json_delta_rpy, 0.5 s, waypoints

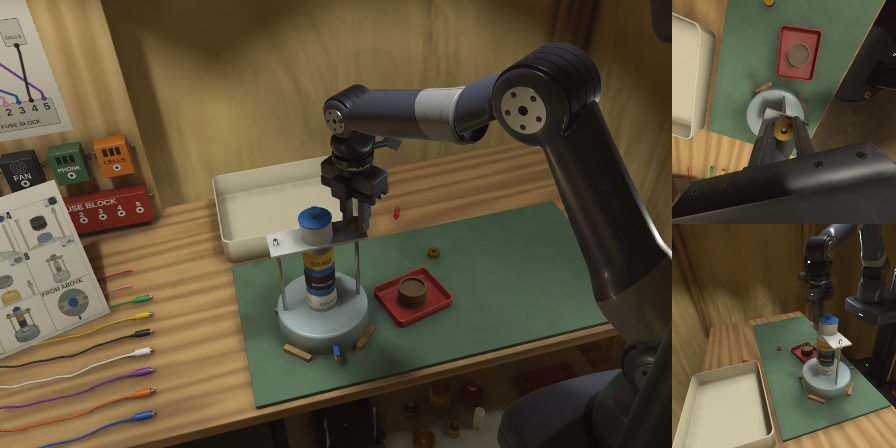R 525 289 1059, 0 -1 -100, -79 -61 0, 25. Base. Camera -299 498 1761, 75 -16 -64, -24 -97 -5

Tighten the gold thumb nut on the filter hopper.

{"arm": {"position": {"x": -0.4, "y": 0.7, "z": -0.8}, "rotation": {"roll": 0.3, "pitch": 0.0, "yaw": -63.4}, "grip": 0.18}, "base": {"forward": 0.0, "left": -0.3, "turn_left": 0.0}}
